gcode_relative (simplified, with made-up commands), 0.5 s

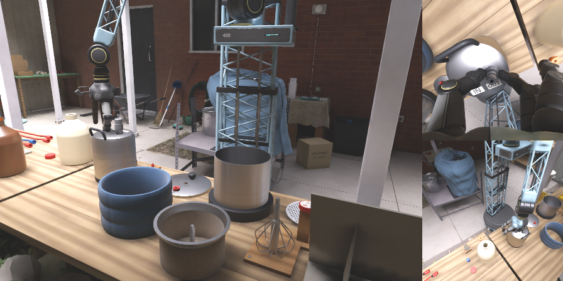R 541 -466 225, -1 0 -100, -70 -72 1, 24, tips 0 -26 176, 30 102 173, 0 21 177, -30 107 170. Camera 1492 297 507, -91 -29 -29, -31 95 1

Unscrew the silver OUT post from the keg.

G91 G1 X-0.1 Y-0.7 Z-0.4 A-0.4 B0.0 C3.8 S30.5
M100 (thumb) 0.0 -5.9 1.2
M100 (middle) 0.0 7.0 1.3
